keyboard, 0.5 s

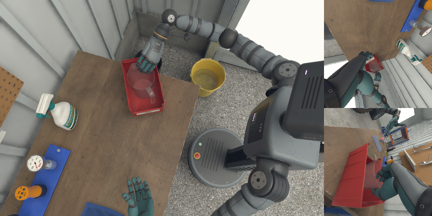R -59 877 448, -47 88 -10, -15 -19 -97, 31, tips 15 24 124, 20 71 125, 2 69 125, -13 70 121, -27 70 109. L -104 742 -26, -38 -20 90, 3 -98 -21, 96, tips 15 36 107, 21 -129 107, 4 -131 108, -12 -131 104, -31 -125 83. Camera 1021, 1 96 29, 100 -1 0

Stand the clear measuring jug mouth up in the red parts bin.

R> d45 r67 z60 thumb 0 -24 0 index 0 23 -1 middle 1 24 0 ring 2 25 1 little -1 24 -5
